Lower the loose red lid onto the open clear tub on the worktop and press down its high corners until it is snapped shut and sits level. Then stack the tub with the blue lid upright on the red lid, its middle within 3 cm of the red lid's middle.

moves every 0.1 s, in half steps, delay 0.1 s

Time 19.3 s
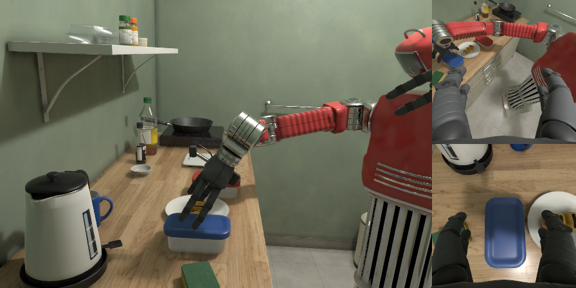C517 R493599436448586503505500600126t518426647i518574647m482574647r482426647e546566511 L609522414467560573586488549126t518574647i518426647m482426647r482574647e675554368

R502512500t500505500i500495500m500494500r500505500
R502526500t500508500i500492500m500492500r500508500
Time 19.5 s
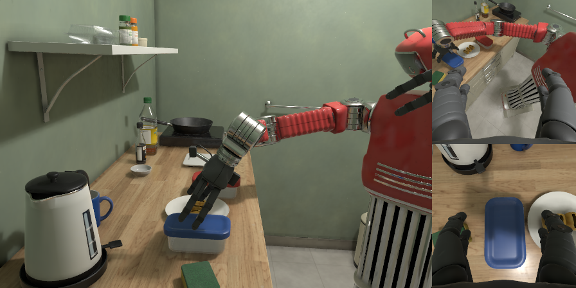C517 R493599436448586502505500600126t518428647i518572647m482573647r482428647e546566511 L609522414467560573586488549126t518574647i518426647m482426647r482574647e675554368

R502532500t500510499i500490499m500490499r500510499
R500532502t500509499i500490499m500490499r500510499
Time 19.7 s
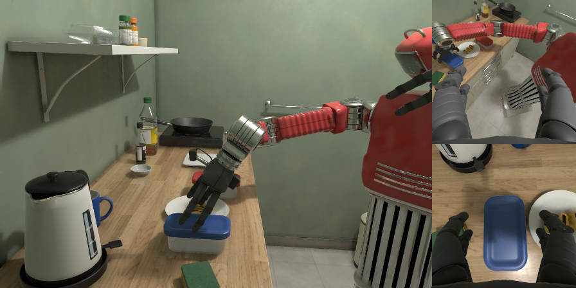C517 R493603436448586502505500600118t518433647i518567647m482567647r482433647e546568512 L609522414467560573586488549126t518574647i518426647m482426647r482574647e675554368

R502524502t500507500i500490500m500490500r500510500
R502514500t500506500i500495500m500490500r500505500
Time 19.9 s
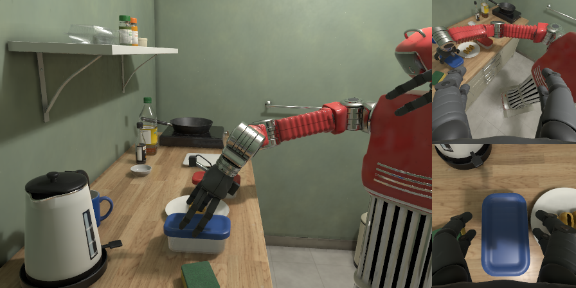C517 R493606436448586503505500600104t518439646i518560646m482560647r482440646e546569512 L609522414467560573586488549126t518574647i518426647m482426647r482574647e675554368

R502506500t500506500i500494500m500495500r500506500
Ri500499500m500500499r500501500
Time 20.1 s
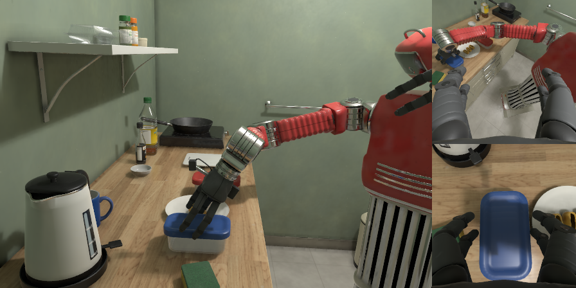C517 R493608436448586502505500600097t518443647i518557647m482555647r482443647e547570512 L609522414467560573586488549126t518574647i518426647m482426647r482574647e675554368

Rt500497501i500494501m500495501r500506501
Rt500500501i500489501m500488501r500513501
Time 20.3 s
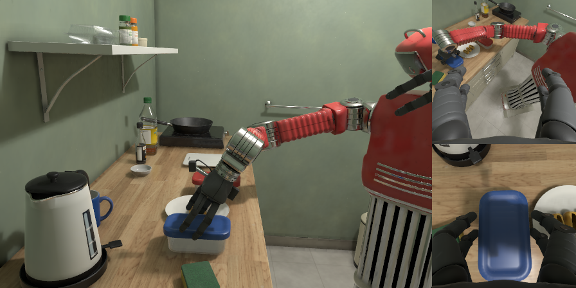C517 R493608436448586502505500600093t518446647i518555647m482556646r482444646e547570512 L609522414467560573586488549126t518574647i518426647m482426647r482574647e675554368

Rt500505502i500482501m500481501r500519501
Rt500507501
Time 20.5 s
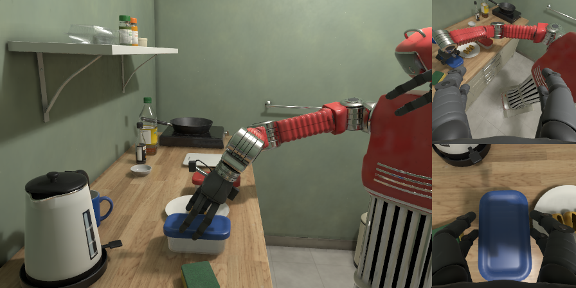C517 R493608436448586502505500600088t518444648i518548647m482554647r482445647e547570512 L609522414467560573586488549126t518574647i518426647m482426647r482574647e675554368

Ri500491500
R502482502t500490498i500513499m500498500r500502500
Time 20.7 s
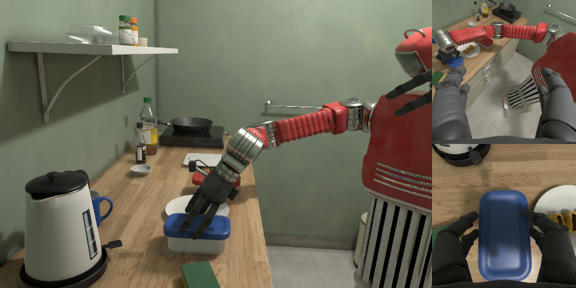C517 R493608436448586502505500600073t518449648i518539648m482554647r482446647e547570512 L609522414467560573586488549126t518574647i518426647m482426647r482574647e675554368

R502460502t500498498i500514499m500497500r500503500
R502434502
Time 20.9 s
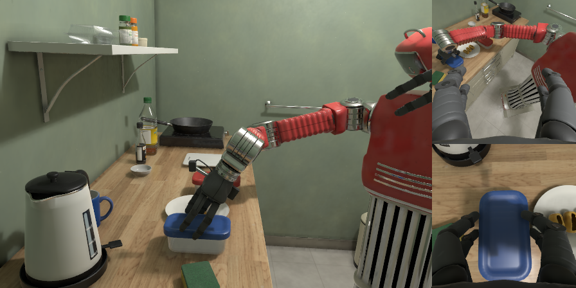C517 R493606436448586502505500600083t518445648i518544648m482555647r482445647e546568512 L609522414467560573586488549126t518574647i518426647m482426647r482574647e675554368

R502414502r500505500
R505410521m500495500r500506500
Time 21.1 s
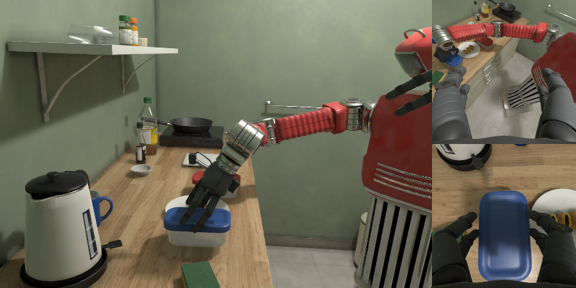C517 R493598436448586502505500600087t518447647i518551647m482555647r482445647e546564511 L609522414467560573586488549126t518574647i518426647m482426647r482574647e675554368

R509416544m500494500e485458534
R511440571m500493500r500507500e480466566
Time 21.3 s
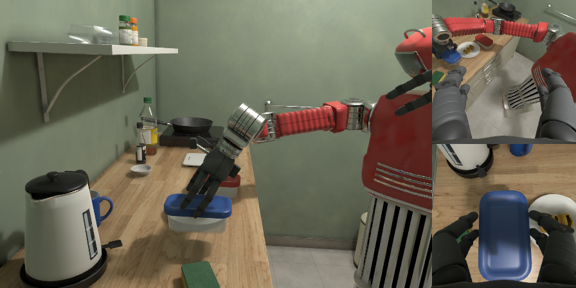C517 R493589438448586502505500600087t518448646i518551647m482555646r482445646e544560515 L609522414467560573586488549126t518574647i518426647m482426647r482574647e675554368

R514468591500502500500e481490584
R515490599m500492500r500508500
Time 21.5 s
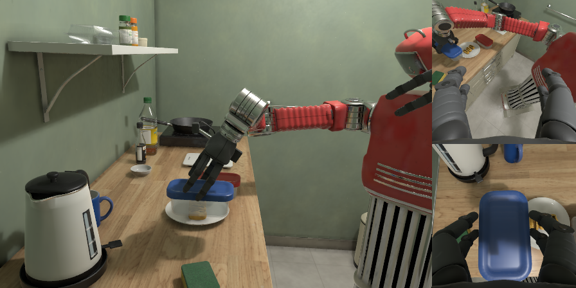C517 R494584447448585502505500600087t518448646i518551647m482555646r482445646e542558524 L609522414467560573586488549126t518574647i518426647m482426647r482574647e675554368

R516496604r500508500
R517498602m500491500r500509500
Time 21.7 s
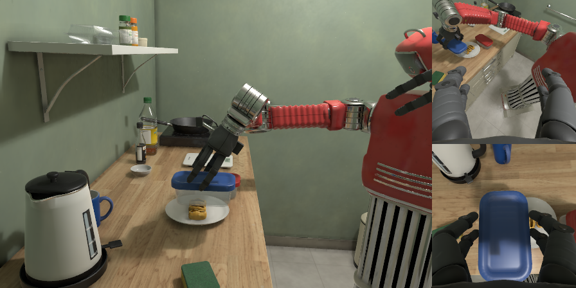C517 R496583458448585502505501600087t518448646i518551647m482555646r482445646e541559535 L609522414467560573586488549126t518574647i518426647m482426647r482574647e675554368

R517498602500502498500
R517498602m500490501r500510501
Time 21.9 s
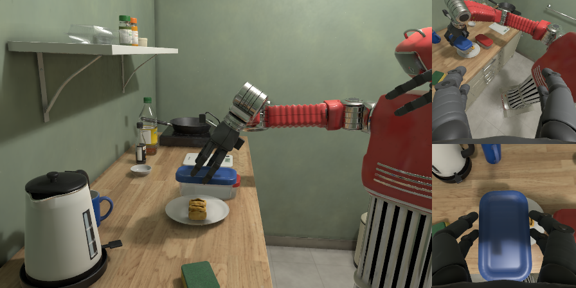C517 R498583468448585502505501600087t518448646i518551647m482555646r482445646e541560546 L609522414467560573586488549126t518574647i518426647m482426647r482574647e675554368

R516498604
R517498602500502498500m500489501r500511501
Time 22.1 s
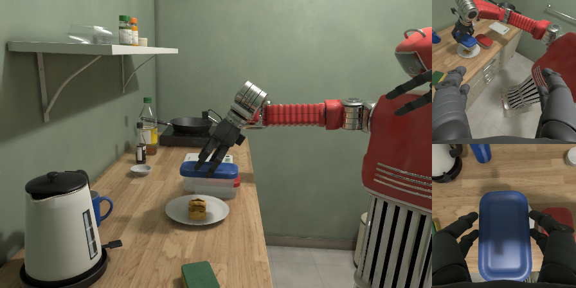C517 R499583479448585502506501600087t518448646i518551647m482555646r482445646e543560557 L609522414467560573586488549126t518574647i518426647m482426647r482574647e675554368

R517498602
R515496599m500488501r500512501
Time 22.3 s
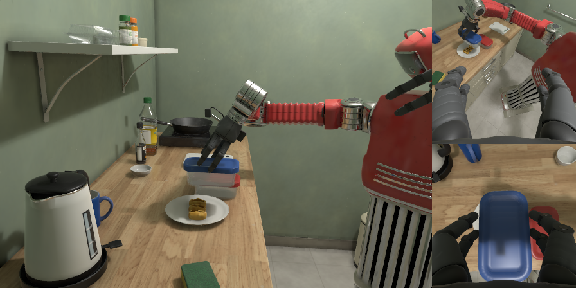C517 R501583490448586503507501600087t518448646i518551647m482555646r482445646e546559568 L609522414467560573586488549126t518574647i518426647m482426647r482574647e675554368

R516496596
R515500585m500487501r500513501
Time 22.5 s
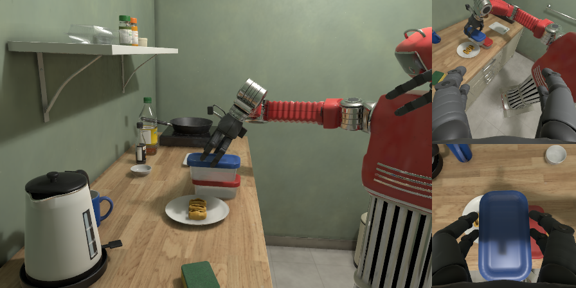C517 R502583501448586503507501600087t518448646i518551647m482555646r482446646e550558578 L609522414467560573586488549126t518574647i518426647m482426647r482574647e675554368

R513502575500502498500
R510508556m500486501r500514501
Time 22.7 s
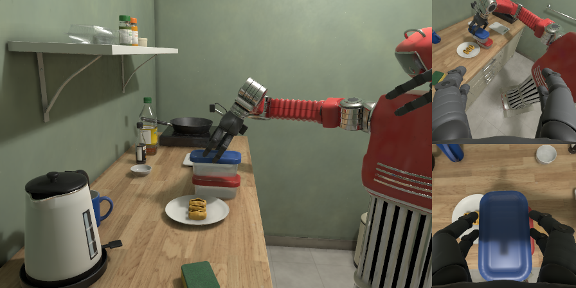C517 R504584510449586503507501600087t518448646i518551647m482555646r482446646e555556586 L609522414467560573586488549126t518574647i518426647m482426647r482574647e675554368

R507512535
R503510519m500485500r500515500
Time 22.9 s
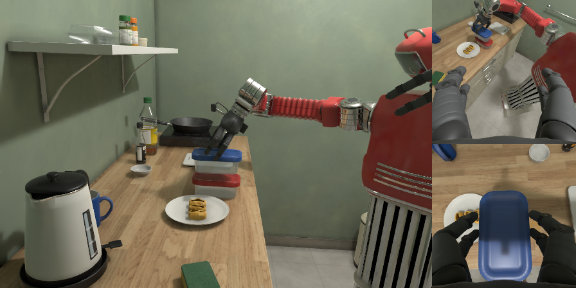C517 R505585515449586503507501600087t518448646i518551647m482555646r482446646e557555590 L609522414467560573586488549126t518574647i518426647m482426647r482574647e675554368

hold
R502498502m500484500
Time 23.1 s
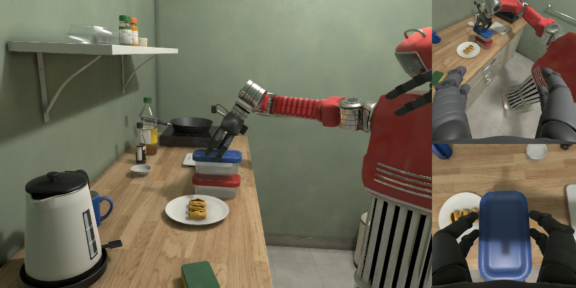C517 R505586517449586503507501600087t518448646i518551647m482554646r482446646e558555591 L609522414467560573586488549126t518574647i518426647m482426647r482574647e675554368

Rr500516500
Rm500483500
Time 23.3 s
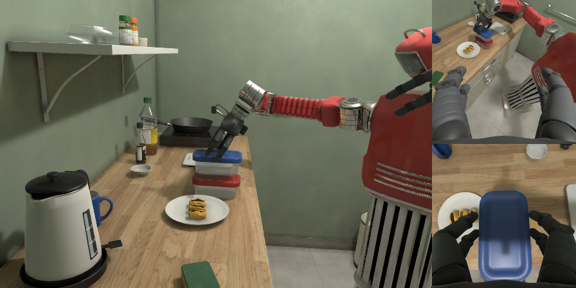C517 R505587517449586503507500600087t518448646i518551647m482554646r482446646e558555591 L609522414467560573586488549126t518574647i518426647m482426647r482574647e675554368

Rr500517500
R502502500502500502500
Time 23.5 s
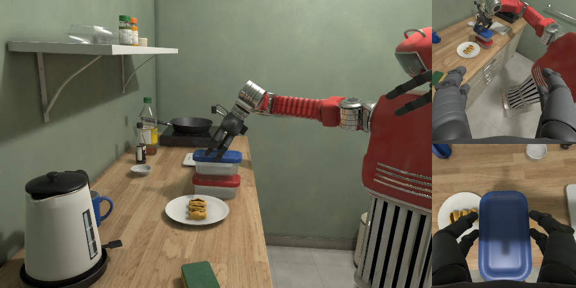C517 R505587517449586503507500600087t518448646i518551647m482554646r482446646e558555591 L609522414467560573586488549126t518574647i518426647m482426647r482574647e675554368

R502510498m500482500
R502514498r500518500
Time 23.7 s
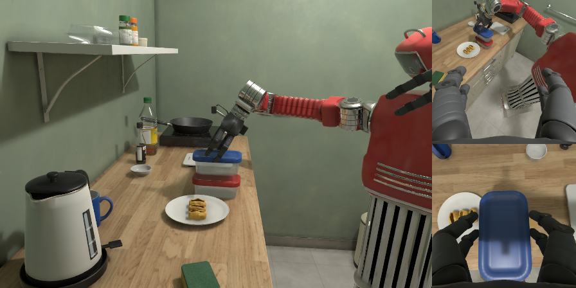C517 R505587517448586504507500600087t518448646i518551647m482554646r482446646e558555591 L609522414467560573586488549126t518574647i518426647m482426647r482574647e675554368

R502512500m500481500
R502508502r500519500
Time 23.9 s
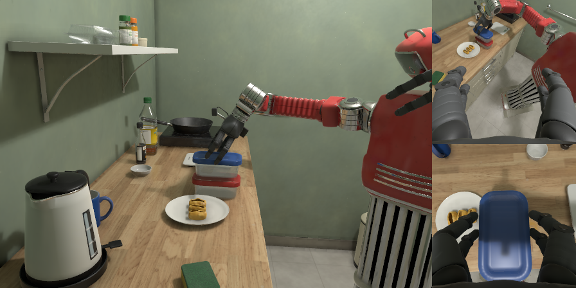C517 R505589516448586504507500600087t518448646i518551647m482554646r482446646e558555591 L609522414467560573586488549126t518574647i518426647m482426647r482574647e675554368

R502506502
Rm500480500r500520500
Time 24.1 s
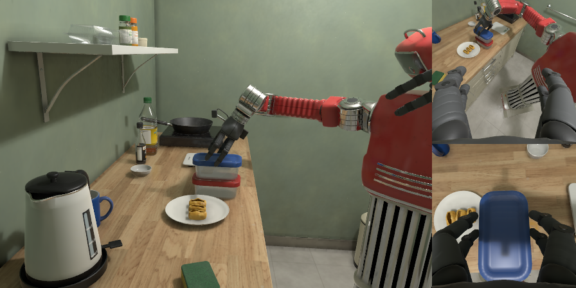C517 R505590517448586504507500600087t518448646i518551647m482554646r482446646e558555592 L609522414467560573586488549126t518574647i518426647m482426647r482574647e675554368

R502500500
Rm500479500
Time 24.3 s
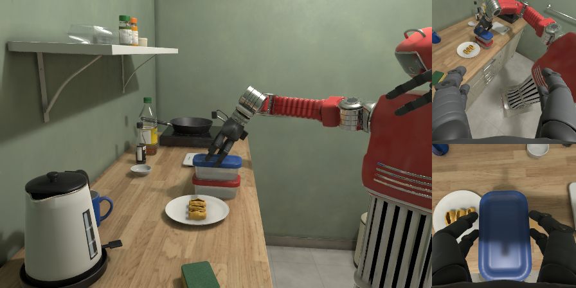C517 R505591517448586504507500600087t518448646i518551647m482554646r482446646e558555592 L609522414467560573586488549126t518574647i518426647m482426647r482574647e675554368

Rr500521500
Rm500478500
